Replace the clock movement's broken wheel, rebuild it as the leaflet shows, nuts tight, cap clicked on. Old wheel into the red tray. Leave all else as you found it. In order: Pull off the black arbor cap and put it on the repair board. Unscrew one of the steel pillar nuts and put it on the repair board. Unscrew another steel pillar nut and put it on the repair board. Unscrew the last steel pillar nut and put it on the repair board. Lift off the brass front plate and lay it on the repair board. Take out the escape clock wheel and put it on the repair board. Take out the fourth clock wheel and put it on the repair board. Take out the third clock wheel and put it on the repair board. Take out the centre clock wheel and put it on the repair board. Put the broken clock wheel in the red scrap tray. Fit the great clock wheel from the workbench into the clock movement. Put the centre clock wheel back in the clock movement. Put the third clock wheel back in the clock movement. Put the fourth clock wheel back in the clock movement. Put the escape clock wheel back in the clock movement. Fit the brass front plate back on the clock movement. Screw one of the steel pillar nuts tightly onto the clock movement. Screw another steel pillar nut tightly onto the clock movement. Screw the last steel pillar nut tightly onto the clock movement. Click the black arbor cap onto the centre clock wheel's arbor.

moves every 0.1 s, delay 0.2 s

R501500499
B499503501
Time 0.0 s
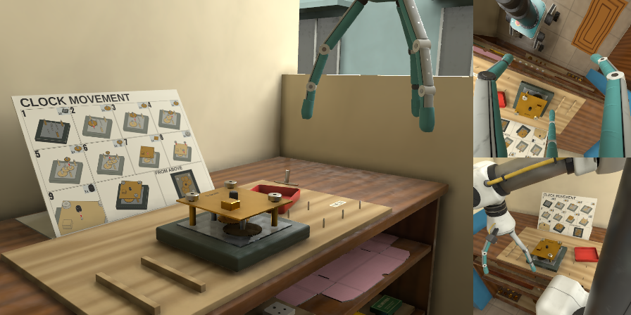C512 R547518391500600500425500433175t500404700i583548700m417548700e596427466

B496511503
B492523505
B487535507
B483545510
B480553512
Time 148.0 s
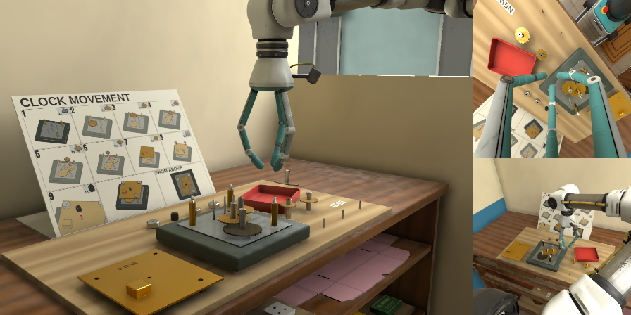C512 R512549457500600500459501409024t500482700i516509700m484509699e599460480

R475512474500485501500e472509493
R484519482499487501500e479513497
R491526490499489501500e488515501
R496529495500490501500
R499526497
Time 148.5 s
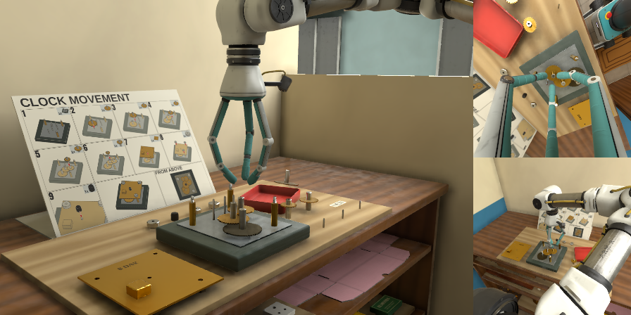C512 R502555446500600500480500402024t500482700i516509700m484509699e587463476

R500519499
R501511499500499500500
hold
hold
hold
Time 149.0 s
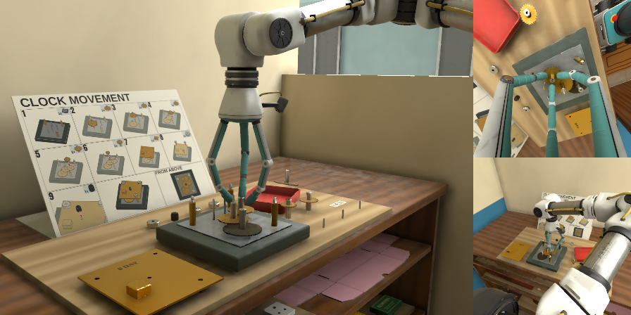C512 R502562446500600500486500401024t500482700i516509700m484509699e585467477

hold
Rt500503500i497499500m502499500
Rt500505500i495498500m504498500
Rt500505500m504498500
R500499498t500505500i496497500m504498500
Rt500505500i496497500m504498500
Rt500505500i496497500m504498500
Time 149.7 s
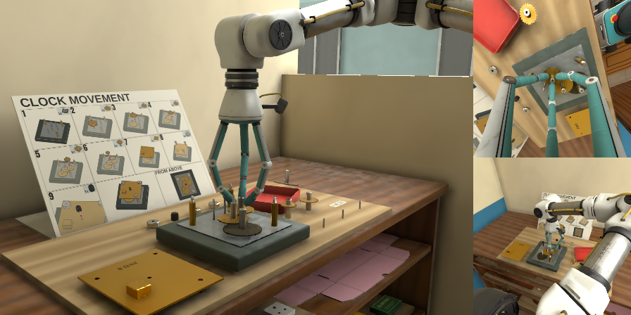C512 R502563446500600500486500401015t500487700i512507700m488507699e585467477

Rt500505500i495497500m504498500
Rt500503499i497498499m503498499
Rt500506497i491495496m508495496
Rt500507496i490495495m509494495
Rt500507497m509495496
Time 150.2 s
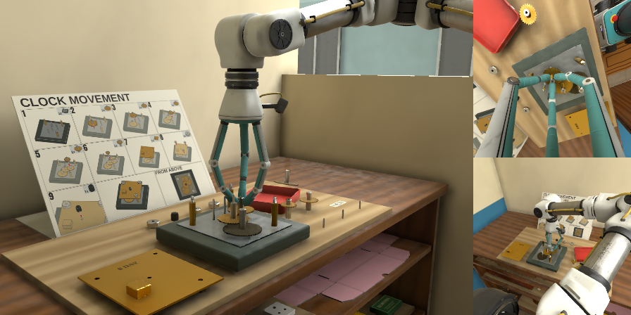C512 R502563446500600500486500401008t500490700i509505700m491505700e585467477

Rt500506498i493497497m507496497
Rt500504499i494497498m506497498
R500498499
R500496499
R500491499m505497498
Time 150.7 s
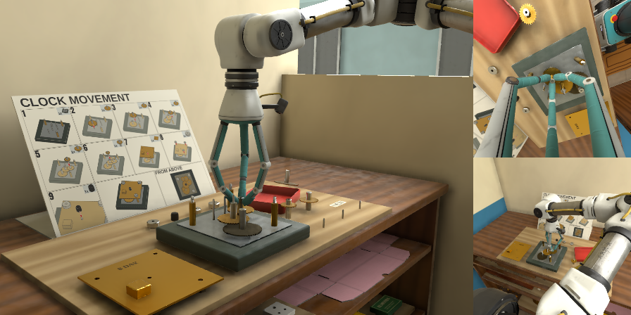C512 R502563446500600500486500401008t500490699i509505700m491505699e585467477

R500485498
R500475498
R500466498e504485496
R502462499t500505499i493497498m506496498e509483497
R505464500t500506498i492497497m507495497e511484498
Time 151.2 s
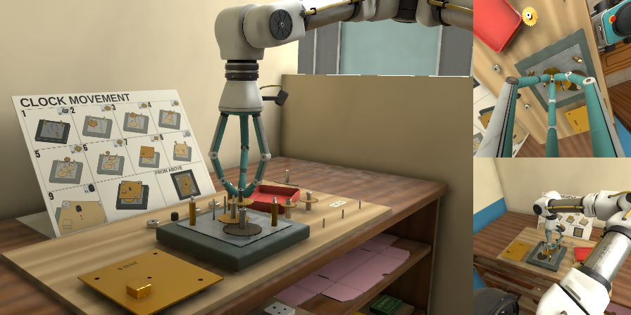C512 R502556446500600500486500401008t500490699i509505700m491505699e586464477

R514472504i491496497m508495497e516489502
R523479508t500506498m509495497e526493507
R537487514e539496512
R548493519
R558497523
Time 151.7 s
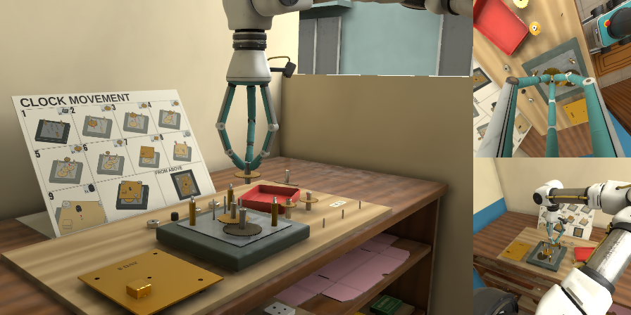C512 R508545448499600500486500401007t500491699i508505700m490505699e595459478

R564499525
R565499526e569512514
R563499525t500504499i494497498m507496498e568511509
R556500521m507496497
R550502518i493496497m508496497
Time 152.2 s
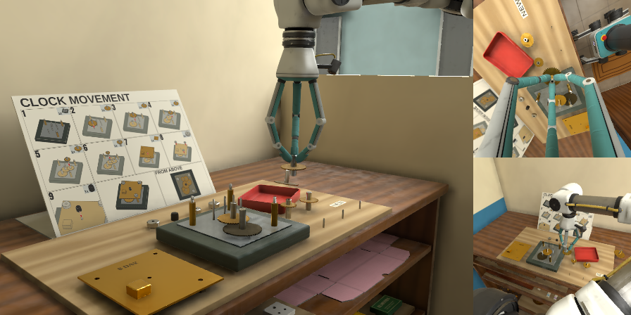C512 R533544459499600500486500401007t500491699i508505700m490505700e621462484

R542505515i494496497
R535508513i494497497m507497497
R529513511
R523519509
R518525506
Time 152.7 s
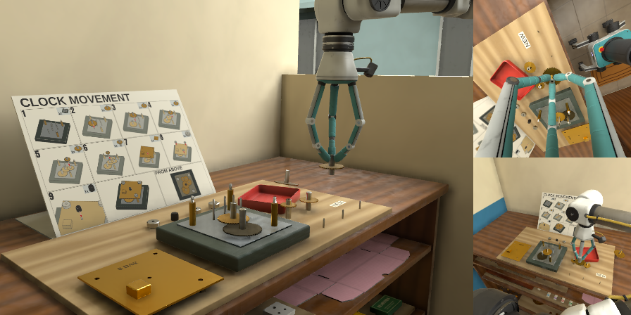C512 R550547466499600500486500401008t500491699i509505699m491506699e640469485

R513530504e512515501
R508532501
R504532500
R501526499
R500520499
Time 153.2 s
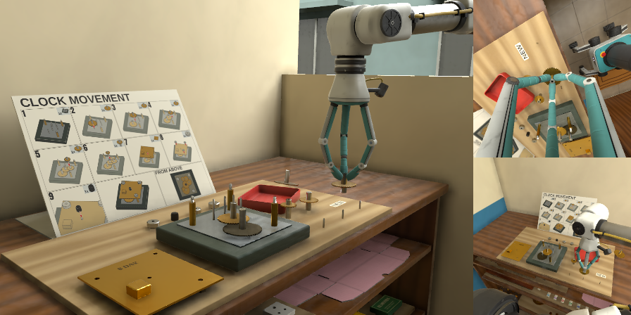C512 R555559469500600500486500401008t500491699i509505699m491506699e645475486

hold
R500505498
hold
hold
hold
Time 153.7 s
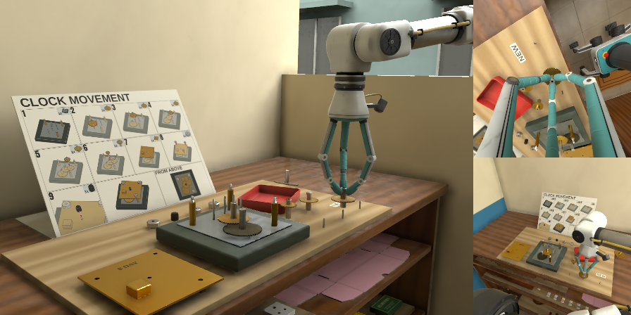C512 R555564469500600500486500401008t500491699i509505699m491506699e644477487

hold
R500500499
R500502500
R500504500
R501506500
R501506499
R501506498
R500506498
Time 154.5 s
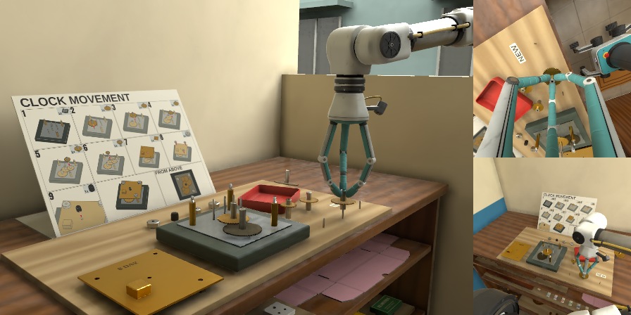C512 R555566469500600500486500401008t500491699i509505699m491506699e644478487

R500506498
R500506498
R500505498
R500505498i494498498m507495497
R500505499
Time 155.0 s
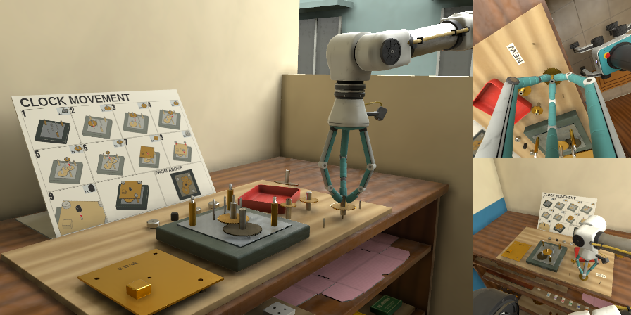C512 R555569469500600500486500401008t500491699i509505699m491506699e644479487

hold
hold
hold
hold
R500500498500501500500t500502499i497499499m504498499
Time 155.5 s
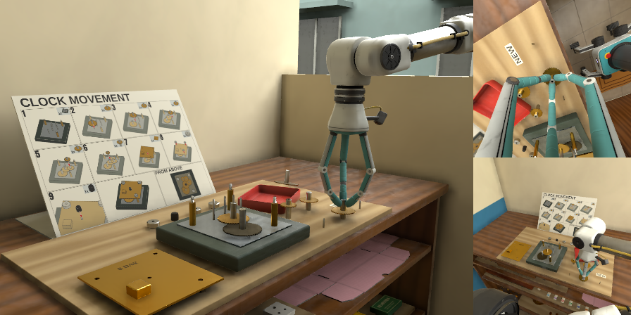C512 R555570469500600500486500401008t500491699i509505699m490505699e644480487

R500500498500502500500t500501500i500500501m500500501
R500500498500503500500t500499500i501501500m499500500
R500499499500503500500t500498500i501501500m499501500
R500498499t500497500i502501499m498501499
R500496499t500497500i502501500m498501500
R500491499t500493500i505503500m495503500
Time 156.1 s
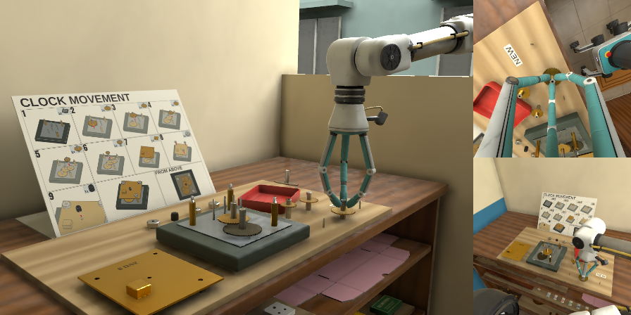C512 R556571469500600500483500401011t500489699i510506700m489506700e644480487

R500485499501502500500m496502500
R500475499501506500500e505490497
R499467498500511500500e504486496
R496463496500515500500i501500500e501483496
R493464494500516500500e496482496
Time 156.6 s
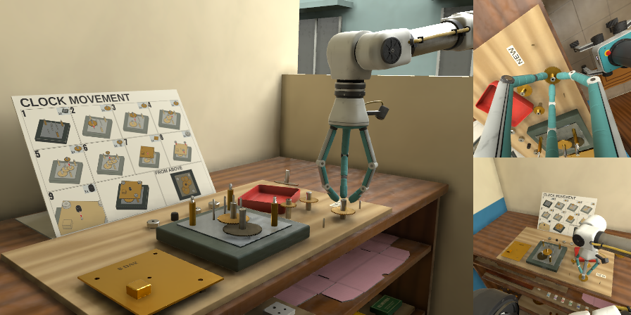C512 R556565469500600500479500402024t500482699i515509699m484509699e645477487

R488468491500516500500e489482497
R483473489500516500500e484482498
R477479486500516500500e476483499
R471484483500517500500
R464490480500519500500
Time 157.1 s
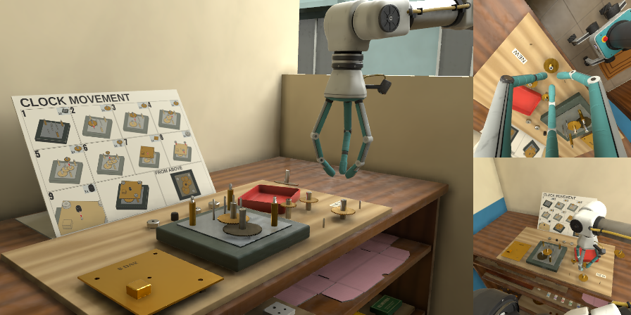C512 R551552466499600500458500409024t500482699i516509699m484509699e640469485

R458494476499522500500
R448497471500527500500
R440499466500531500500e433482491
R435500463500534500500e427481485
R433499462500535501500e428482480
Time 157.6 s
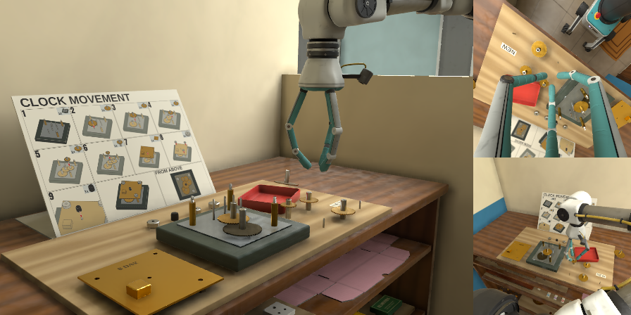C512 R535549458500600500433500426024t500482699i516509699m484509699e618462484

R436499463500533501500e433487478
R441500466500531501500e440491477
R449502471500527501500e449496479
R458506475500523501500e459500482
R470512482500519501500e469504487
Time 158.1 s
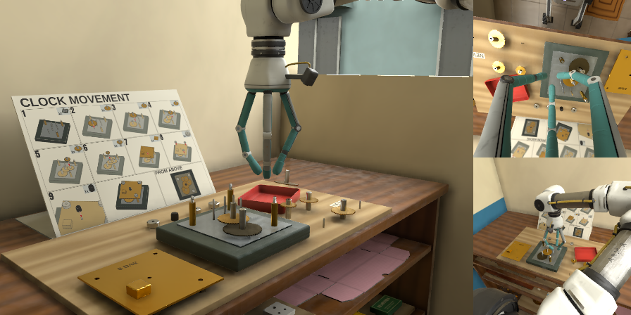C512 R509549444501600501407501464024t500482699i516509699m484509699e590455474

R480519487500516501500e478507492
R489526493500514501500e485510497
R495529497500512501500e490512501
R499526498500508501500e495511503
R500519499
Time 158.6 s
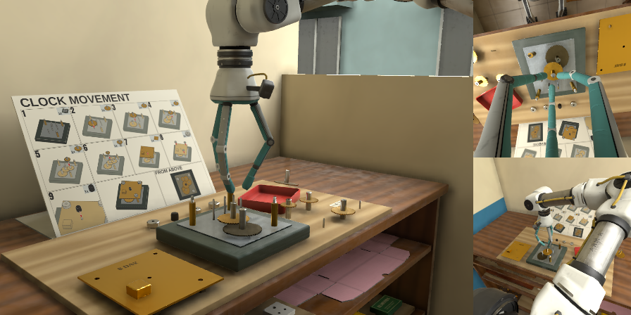C512 R499556438500600500401500489024t500482699i516509699m484509699e580458470

R501511498
hold
hold
hold
hold
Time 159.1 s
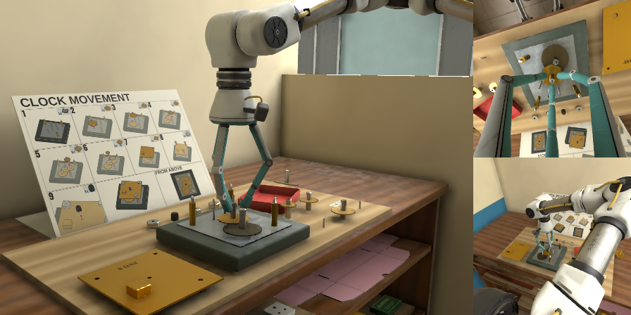C512 R498562438500600500400500495024t500482699i516509699m484509699e579460471

Rt500505500i496497500m504498500
hold
Rt500505500i496498500m504498500
Rt500505500i495498500m504498500
Rt500505500i496498500m504498500
Rt500505500i496497500m504498500
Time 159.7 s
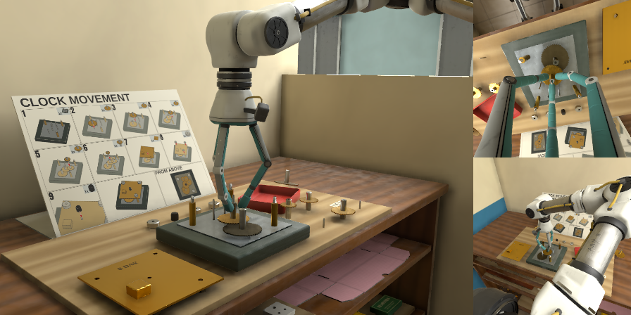C512 R498562438500600500400500495014t500487699i512507699m488507699e579460471

Rt500500499i495497500m500500501
Rt500504498i495497498m505497498
Rt500508497i491495496m509495496
R500500499t500506499i495497497m507496497
hold
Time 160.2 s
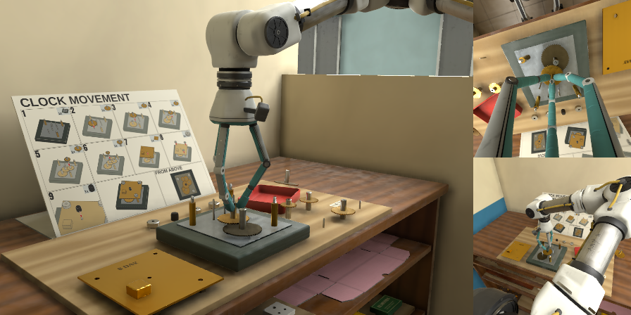C512 R498562437500600500400500495008t500489699i508505700m490505700e579460471

hold
R500499499i494498498
R500498499
R500494499
R500489499
R500479499
R500468499
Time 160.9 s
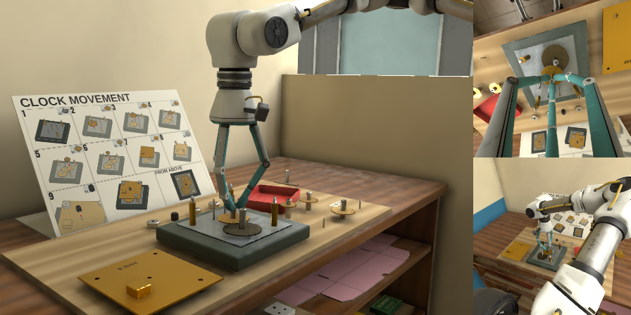C512 R498562438500600500400500495008t500490700i509505699m491506699e579459471

R500460499e508484496
R500457499t500506498i492497497m506495497e509482495
R504461500m508494497e510485497
R510468502t500507497i491496496m508494496e515488501
R521477506i492496497e523491506
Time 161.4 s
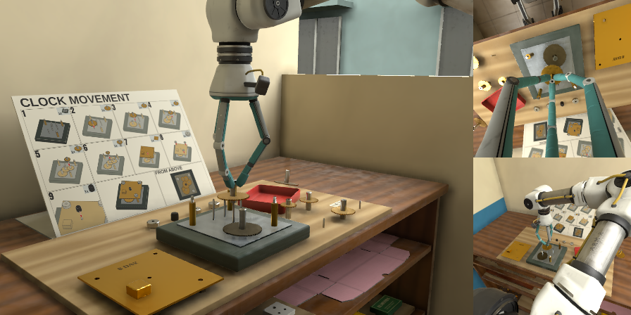C512 R498548438499600500400499495008t500491700i508505699m490505699e583453469

R533485511t500506498m509494496e533493511
R545491516e543497516
R555496520e555500520
R560498521e560504520
R560499521500500499500e561508519
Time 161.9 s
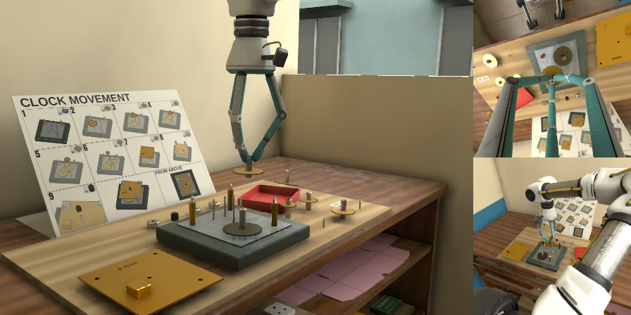C512 R509541442499600500400499495007t500491699i508505699m490505699e597450474

R554500518e556509515
R547503516e548509511
R539506513
R533511510
R527516509
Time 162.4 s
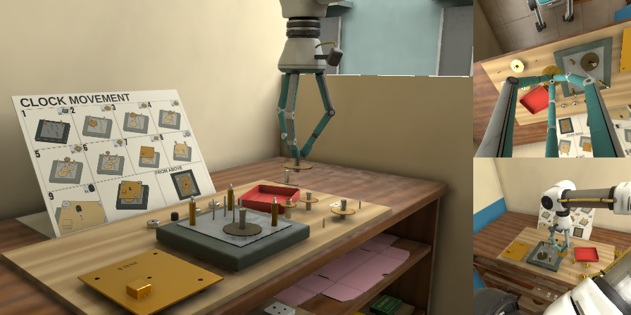C512 R532541451499600500400499494007t500491699i508505699m490505699e619453480

R521522507
R515527504
R510533502
R506536501e501517507
R503536500e497515506
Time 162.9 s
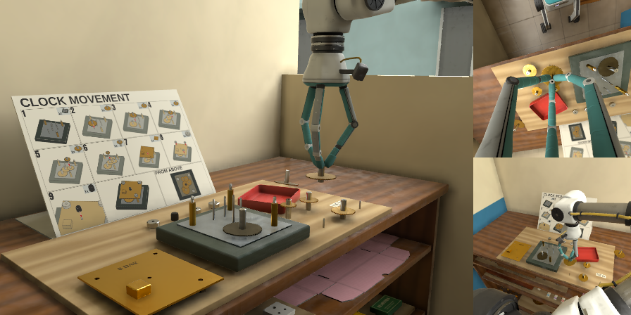C512 R542549454500600500400500495007t500491699i508505699m490505699e627459483

R501532499
R500524498
R500515498
R500507498
hold
